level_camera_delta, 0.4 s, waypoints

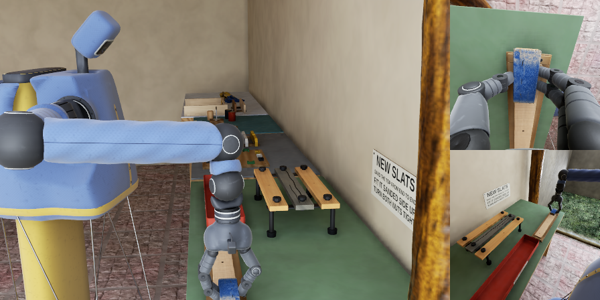R -5 598 1093, 0 100 1, -100 0 -5, 40, tips 0 -31 175, 15 32 177, -15 32 177. Base. Camera 650, -1 23 97, 100 3 0

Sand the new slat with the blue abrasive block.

R496509514499500500485t500540481i500467489m500468488 B500500500
